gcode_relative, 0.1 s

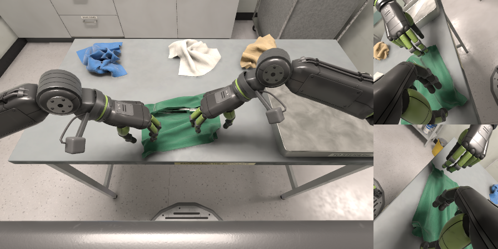R 364 -74 876, 1 0 -100, -9 100 0, 67, tips 15 7 124, 23 88 125, 6 90 125, -10 40 66, -22 39 60. L 324 122 882, 0 -1 -100, -24 97 -1, 35, tips 15 -22 124, 24 -72 126, 6 -72 125, -10 -40 66, -22 -39 60. Base. Head 0 58. Camera 91 0 1325, 53 0 -85, 0 -100 0

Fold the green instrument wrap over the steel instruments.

T1 G91 G1 X-0.4 Y-0.8 Z-1.3 A0.0 B0.0 C0.3 S44.8
T1 M100 (thumb) 0.0 2.1 0.1
T1 M100 (index) 0.0 -3.1 0.0
T1 M100 (middle) 0.0 -3.7 0.0
T2 G91 G1 X-0.4 Y-1.7 Z-1.7 A0.0 B0.0 C-0.1 S34.8
